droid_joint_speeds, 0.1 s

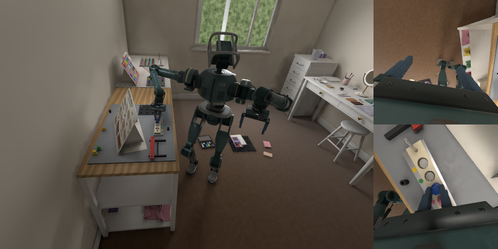R joints 61 93 -74 134 -106 66 29, 343 -348 73, 27 6 -96, 26 -97 1, 20. L joints 109 52 -81 83 100 -115 34, 478 327 318, 0 0 -100, 0 -100 0, 110. Torso joints 331. Base. Camera 1379 285 906, -76 -28 -59, -40 92 7

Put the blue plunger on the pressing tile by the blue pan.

[-0.04, 0.03, -0.04, 0.01, -0.05, -0.06, 0.01, 0.87, 0.00, 0.00, 0.00, 0.01, 0.00, 0.00, 0.00, 0.00, 0.001, 0.000, 0.000, 0.00]
